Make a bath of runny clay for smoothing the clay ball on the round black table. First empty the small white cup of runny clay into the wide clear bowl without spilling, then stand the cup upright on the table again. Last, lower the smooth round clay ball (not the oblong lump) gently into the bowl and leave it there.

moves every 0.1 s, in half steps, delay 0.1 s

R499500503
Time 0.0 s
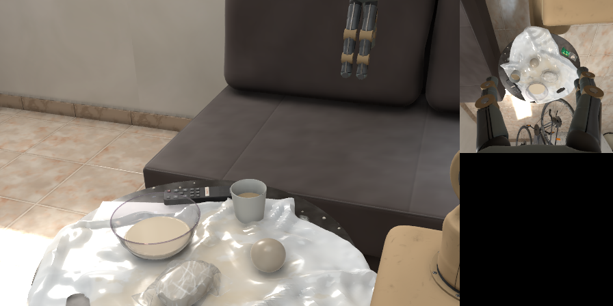C528 R541563432500600500464500407106t500437622i510562623m490562623e568525390

R497502502498502501500
R489510505495508503500
R476524511486520507500
R462538519477534513500
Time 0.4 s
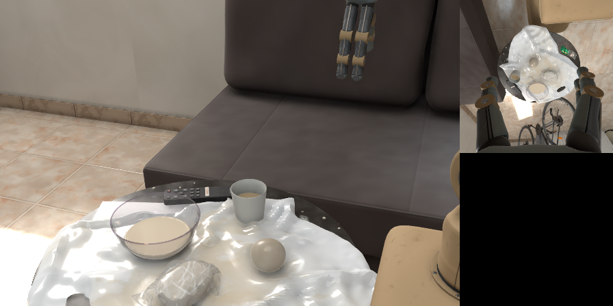C528 R538565432497600495457494410106t500437622i510562623m490562623e566525392

R450550526469548518500
R440560533458564524500
R433568543450580526500
R432570556440592526500
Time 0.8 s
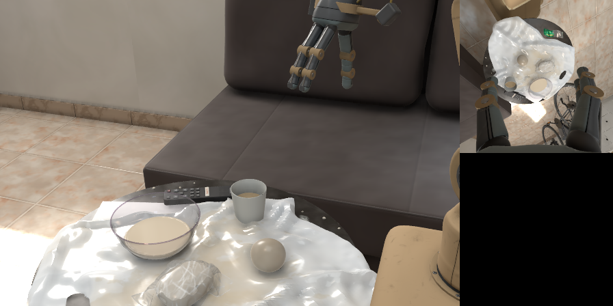C528 R526578439474593473426462444106t500437622i510562623m490562623e562529406

R435570568433604526500
R443570584425612524500
R458570598419616523500
R476570608415614521500
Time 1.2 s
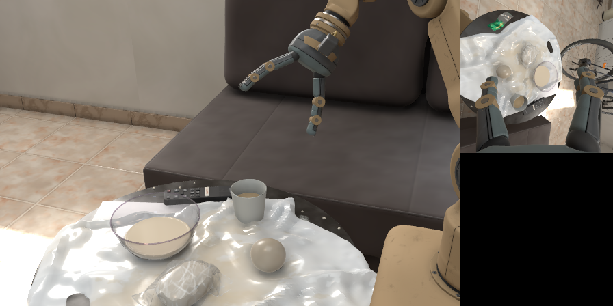C528 R513592456432565466427443538106t500437622i510562623m490562623e562542425

R496568609417608520500
R514568604421598519500
R525564591430584518500
R529556575444568516500
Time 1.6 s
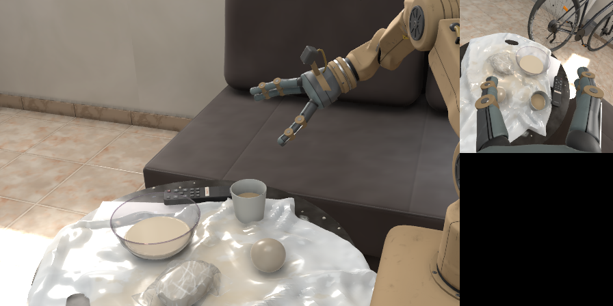C528 R514606478409540493484480597106t500437622i510563623m490562623e569557436

R526542553460550512500
R517526529477528506500
R508510512491512501500
hold
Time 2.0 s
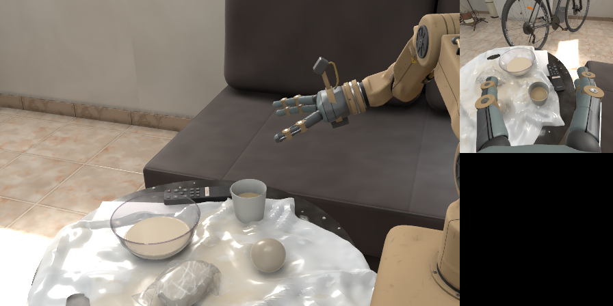C528 R519612486406534508509500600106t500436622i510563623m490562623e571561438

R498500501
R498500501500500500500
hold
R498508501e500508500
R497520499e500520500
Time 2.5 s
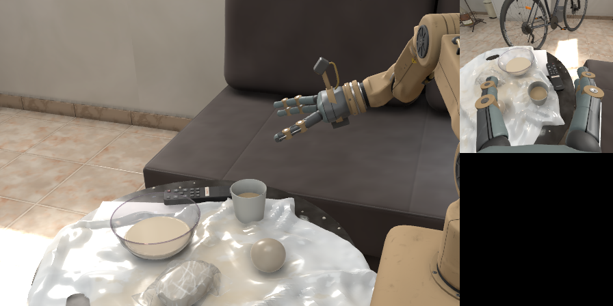C528 R518612486406534508509500600106t500436622i510563623m490562623e571562438

R499534498e500534500
R500546500e501544502
R498550501e499548503
R498548501e499546503
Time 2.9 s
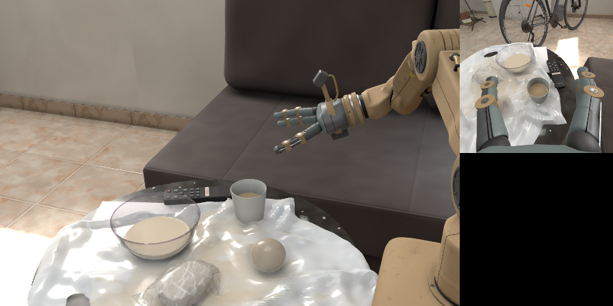C528 R518621486406534508509500600106t500436622i510563623m490562623e571571438

R500542500e500542500
R500542500e500542500
R500542500e500542500
R498540501e500540500
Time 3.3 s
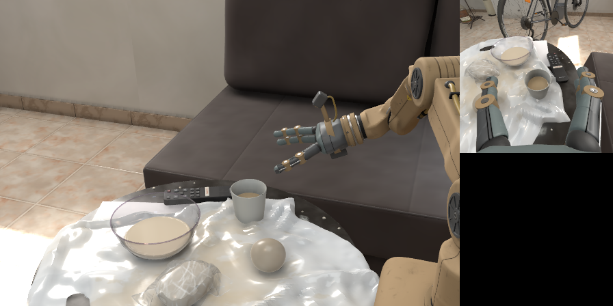C528 R518631486406534508509500600106t500436622i510563623m490562623e571580438

R498538501e500538500
R499538498e500538500
R499538498e501538497
R500530500e501534497
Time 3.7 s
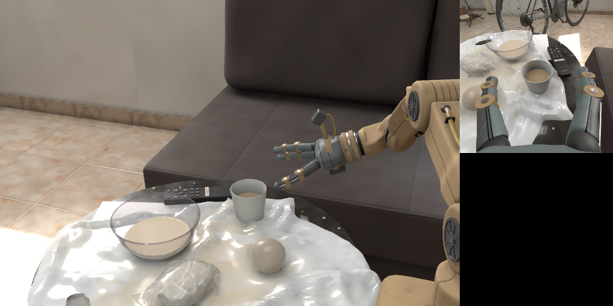C528 R518639486406534508509500600106t500436622i510563623m490562623e571589438

R498516501e501520497
hold
hold
hold
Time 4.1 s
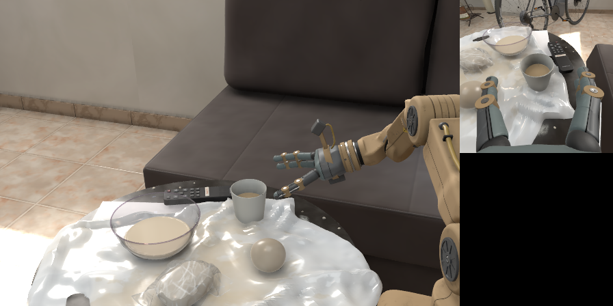C528 R518642486406534508509500600106t500436622i510563623m490562623e571591438

R500502500
hold
R496506501t500505500i500495500m500495500
R488514501
R476530504
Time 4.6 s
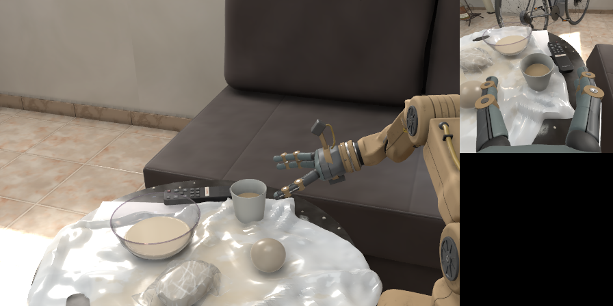C528 R518643486406534508509500600106t500439623i510560624m490560624e571592438

R463546506t500504500i500496500m500496500
R454552507t500501500i500499500m500499500
R453550505t500508502i500494501m500494501
R457540505t500501500i500499500m500499500
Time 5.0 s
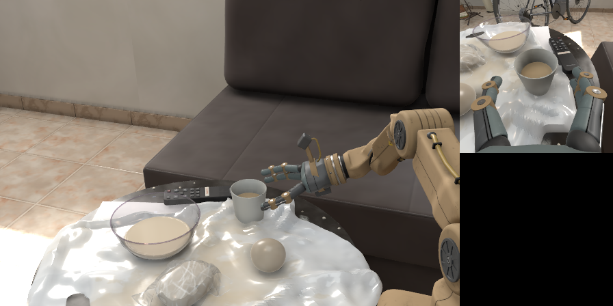C528 R509652487406534508509500600098t500443623i510556624m490556624e566602441

R466526504t500505501i500496501m500496501
R478516503t500514502i500489502m500489502
R488508501t500501500i500499500m500499500
R496504501t500506500i500494500m500494500
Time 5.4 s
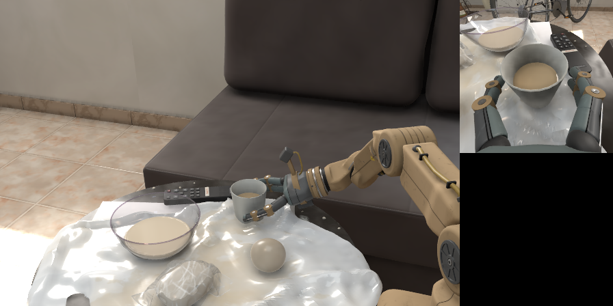C528 R503658488406534508509500600082t500453625i510549625m490549625e563606441

Rt500491497i500506498m500506498
Rt500493498
hold
Rt500498499i500502499m500502499
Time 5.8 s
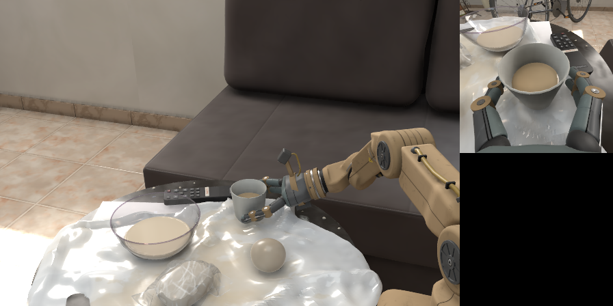C528 R503658488406534508509500600091t500447623i510552624m490552624e563606441

Rt500508500i500496500m500496500
hold
Rt500506500i500495500m500495500
Ri500495500m500495500
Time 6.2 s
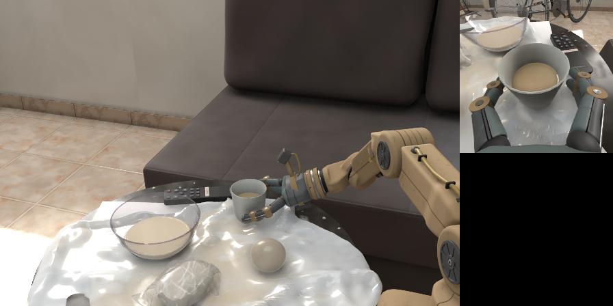C528 R503658488406534508509500600081t500453622i510548623m490548623e563606441

Ri500495500m500495500
Ri500495500m500495500
Rt500502500i500495500m500495500
Rt500503500i500495500m500495500
Rt500503500i500495500m500495500
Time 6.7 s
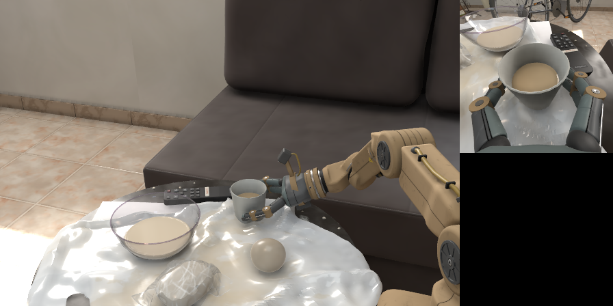C528 R503658488406534508509500600075t500454622i510543623m490543623e563606441

Rt500503500i500495500m500495500
Rt500503500i500495500m500495500
Rt500504500i500495500m500495500
Rt500504500i500495500m500495500
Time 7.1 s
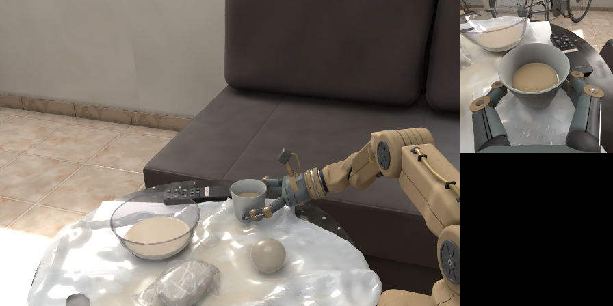C528 R503658488406534508509500600066t500457622i510537623m490537623e563606441

Rt500504500i500495500m500495500
Rt500504500i500499500m500495500
Rt500501500i500498500m500499500
Rt500505500i500495500m500496500
Rt500510499i500492499m500493499
Rt500511499i500492499m500492499
Rt500512499i500490499m500490499
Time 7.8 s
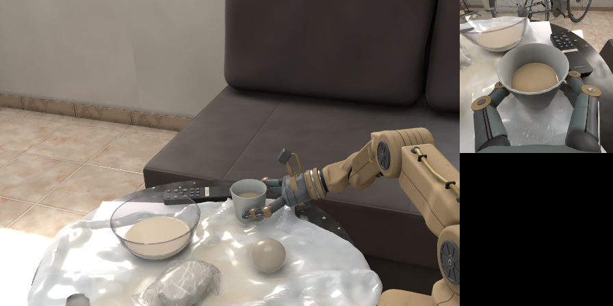C528 R503658488406534508509500600058t500461622i510534623m490533623e563606441

hold
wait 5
R498498501
R498492501
R499482498
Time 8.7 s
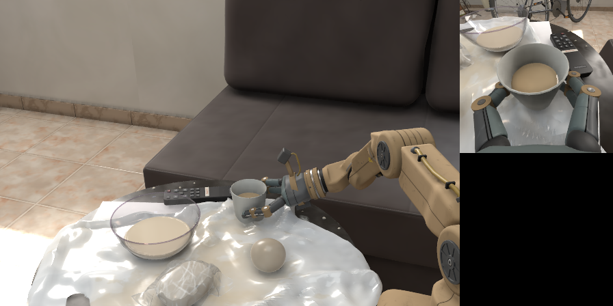C528 R503657488406534508509500600058t500461622i510534623m490533623e562606441

R499472498
R491462494
R482460488502500499500
R470470481507500493500
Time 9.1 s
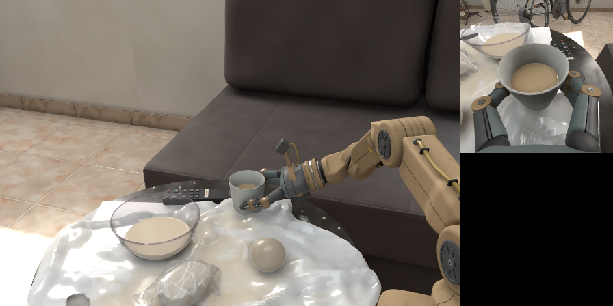C528 R501650486407535509509500600058t500461622i510534623m490533623e561598439

R464482476512498482500
R465490473516498477500
R467494476516500477500
R473496482516500477500
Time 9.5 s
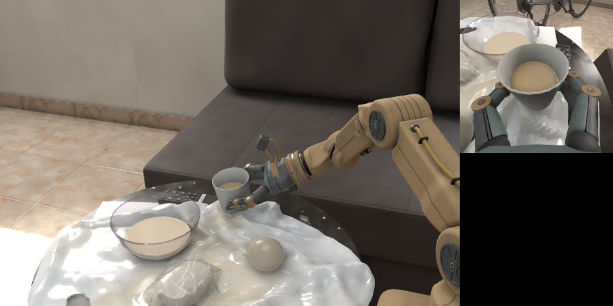C528 R493648481413547513508488599058t500461622i510534623m490533623e556588434

R478494486514500478500
R486492490509500484500
R491494494506500491500
hold
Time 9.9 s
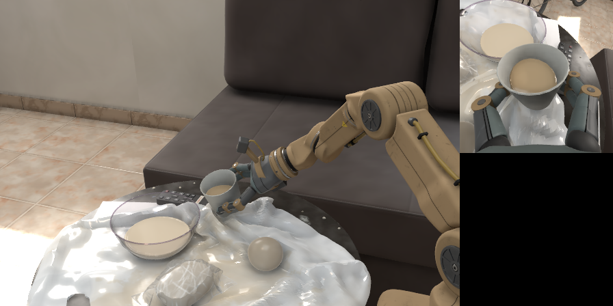C528 R490647479419557517506479598058t500461622i510534623m490533623e552583430

hold
hold
hold
hold
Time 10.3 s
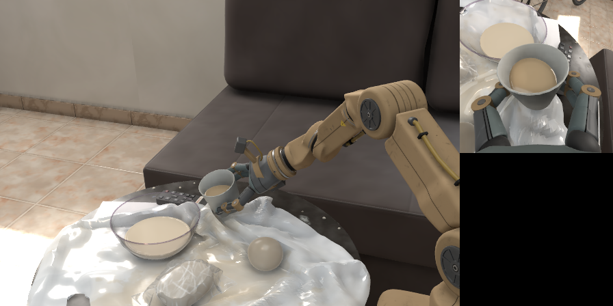C528 R490647479419557517506479598058t500461622i510534623m490533623e552583430

hold
hold
hold
hold
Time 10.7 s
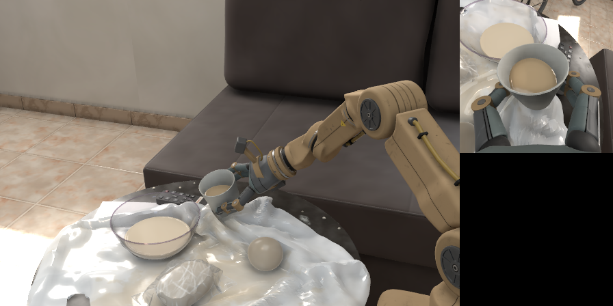C528 R490647479419557517506479598058t500461622i510534623m490533623e552583430

hold
R496496498502500496500
R492494496504500492500
R488488493509500484500
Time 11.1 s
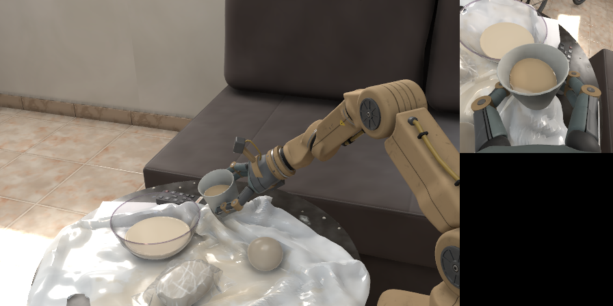C528 R489646479421559518505477597058t500461622i510534623m490533623e552582429

R482484491513498479500
R481480489514498478500
R481478489515500476500
R483480490515500476500
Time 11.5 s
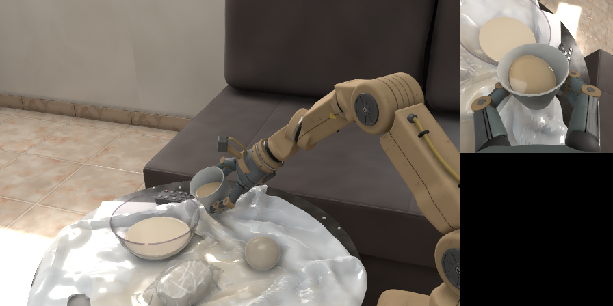C528 R485643476432569524500467594058t500461622i510534623m490533623e548577423

R484484491516500477500
R489488495514500478500
R492492496514500481500
R495496496514498481500
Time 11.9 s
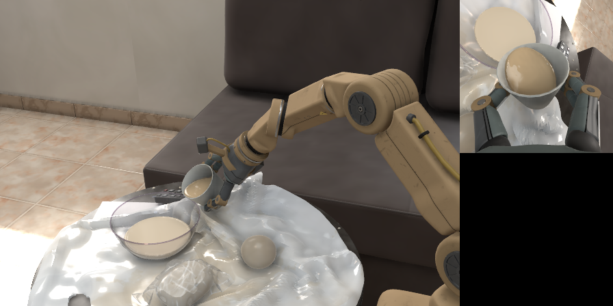C528 R483641475444576532493457590058t500461622i510534623m490533623e545575419

R496498498513498479500
R499498498513500479500
R499498498514500481500
R499498498514498481500
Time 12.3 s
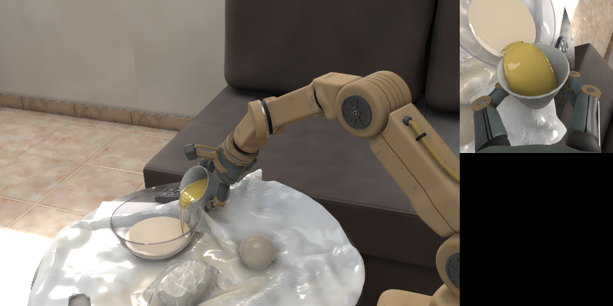C528 R482640475455580539486450586058t500461622i510534623m490533623e542575416

R499498498513498479500
R498498497514500478500
R498498497516500477500
R496496498518498476500
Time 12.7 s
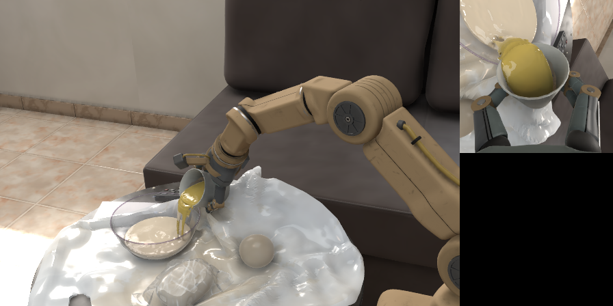C528 R482640474468582547477445580058t500461622i510533623m490533623e538576414

R496496498518498476500
R496496498518498476500
R495496496516498474500
R494496494518500473500
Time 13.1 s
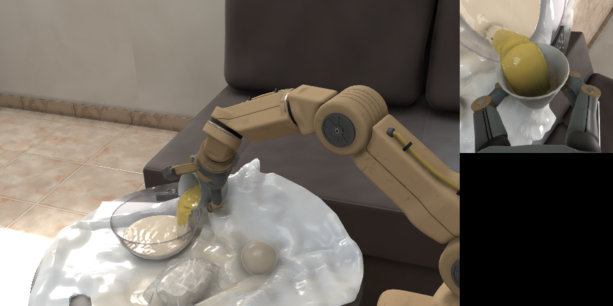C528 R481640474482580557465440572058t500461622i510533623m490533623e533579412

R494494494520500472500
R493494497520498472500
R493494497518498473500
R492494496519500475500
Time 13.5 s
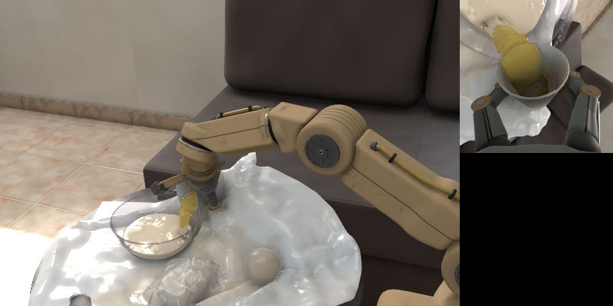C528 R480639473498573568452439563058t500461622i510533623m490533623e527585409

R492494496517500479500
R493496497512500485500
R497498499508500490500
hold
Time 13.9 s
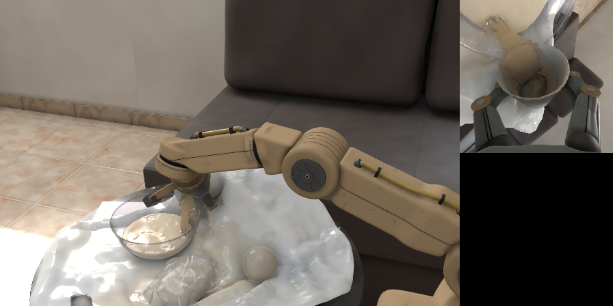C528 R479638472506566575445440558058t500461622i510533623m490533623e523591407

R500498500501498497500
hold
R501500502500500500500
hold
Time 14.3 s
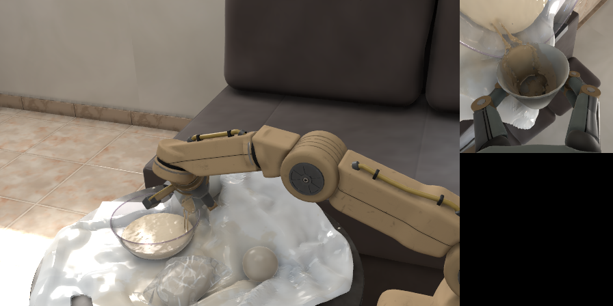C528 R479637472507566575443440557058t500461622i510533623m490533623e523591407

hold
hold
hold
hold
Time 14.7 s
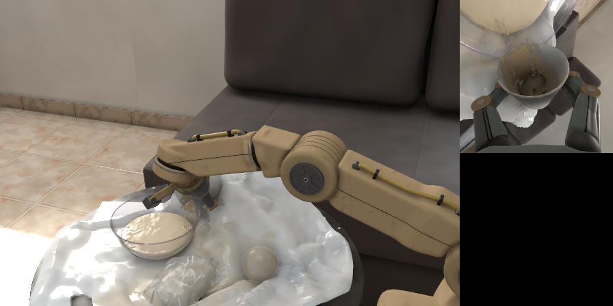C528 R479638472507566575444440557058t500461622i510533623m490533623e523591407

hold
hold
hold
hold
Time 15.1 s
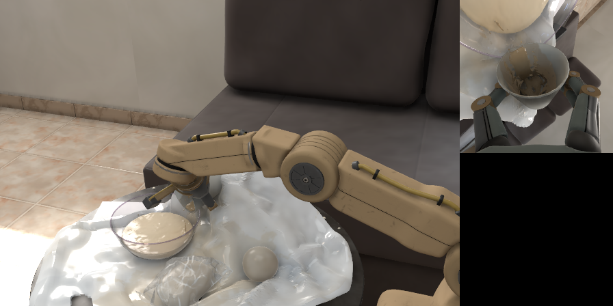C528 R479638472507566575444440557058t500461622i510533623m490533623e523591407

hold
hold
hold
hold
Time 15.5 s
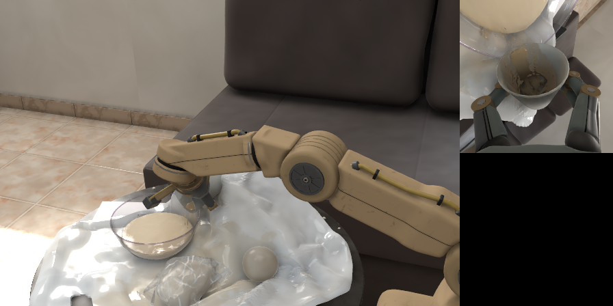C528 R479638472507566575444440557058t500461622i510533623m490533623e523591407

hold
hold
hold
hold
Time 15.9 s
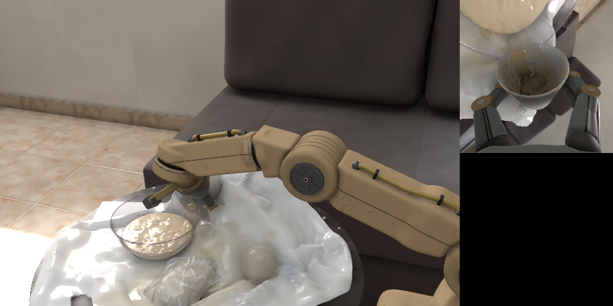C528 R479638472507566575444440557058t500461622i510533623m490533623e523591407

hold
hold
hold
hold
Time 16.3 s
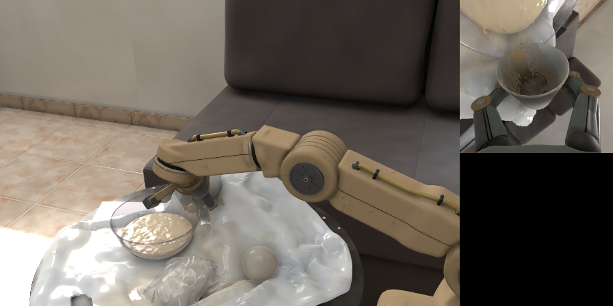C528 R479638472507566575444440557058t500461622i510533623m490533623e523591407

hold
hold
hold
hold
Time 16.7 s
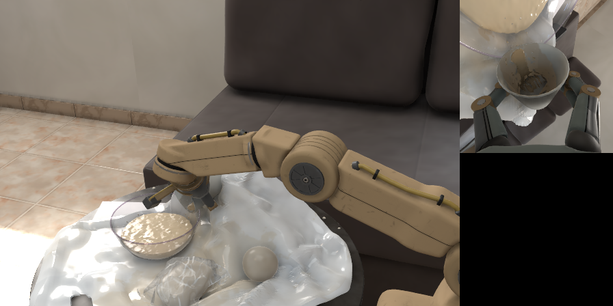C528 R479638472507566575444440557058t500461622i510533623m490533623e523591407

hold
hold
hold
hold
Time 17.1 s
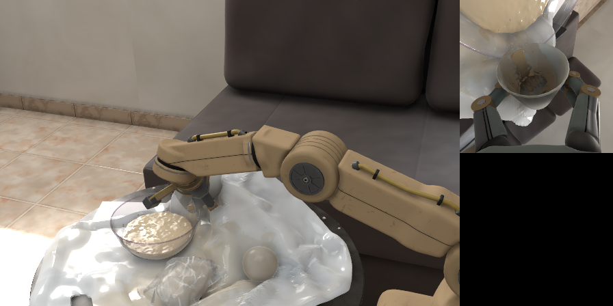C528 R479638472507566575444440557058t500461622i510533623m490533623e523591407

hold
hold
hold
hold
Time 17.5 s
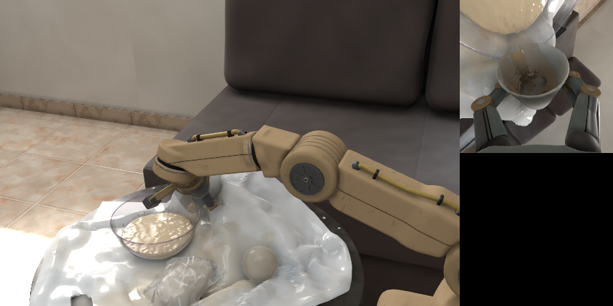C528 R479638472507566575444440557058t500461622i510533623m490533623e523591407

hold
hold
hold
hold
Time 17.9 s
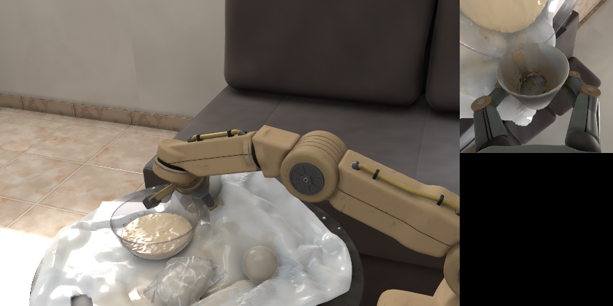C528 R479638472507566575444440557058t500461622i510533623m490533623e523591407

hold
hold
hold
hold
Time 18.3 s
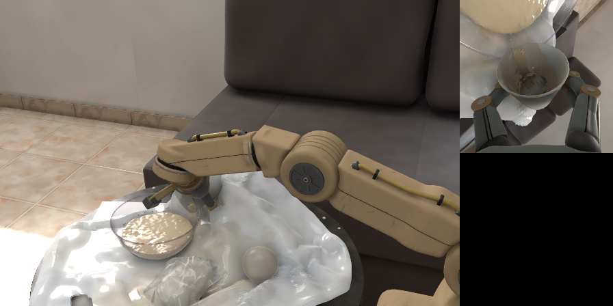C528 R479638472507566575444440557058t500461622i510533623m490533623e523591407

hold
hold
hold
hold
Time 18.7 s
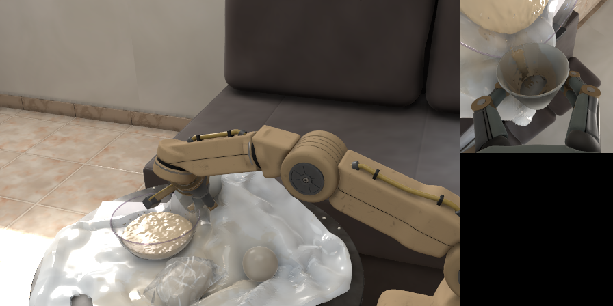C528 R479638472507566575444440557058t500461622i510533623m490533623e523591407

hold
hold
hold
hold
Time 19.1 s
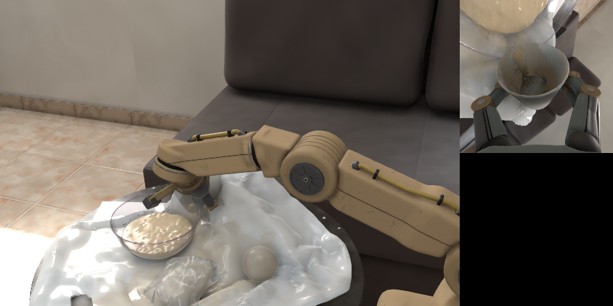C528 R479638472507566575444440557058t500461622i510533623m490533623e523591407

hold
hold
R500498500498500504500
R498494501492500510500
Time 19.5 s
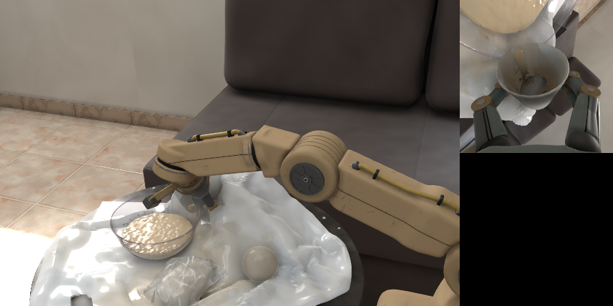C528 R479637472506566575444440557058t500461622i510533623m490533623e523591407

R501490502486500519500
R502488503481500525500
R503486505478502532500
R506488508477502535500
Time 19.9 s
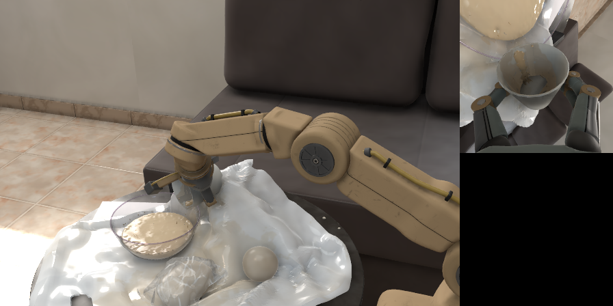C528 R479635473493575566456439566058t500461622i510533623m490533623e528583409

R509490510475502534500
R513492513475502534500
R515492514476502533500
R514492517478502532500
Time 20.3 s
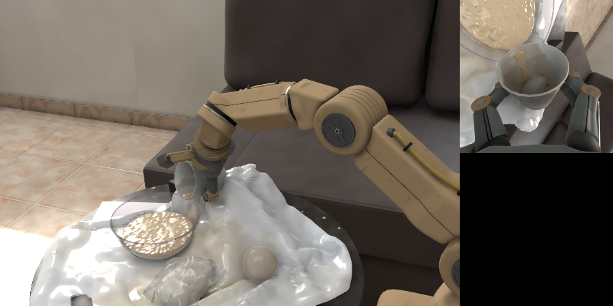C528 R481634475474582552472442577058t500461622i510533623m490533623e536576413

R514494517480502528500
R516496516484500526500
R516498516485500524500
R516500516484502523500
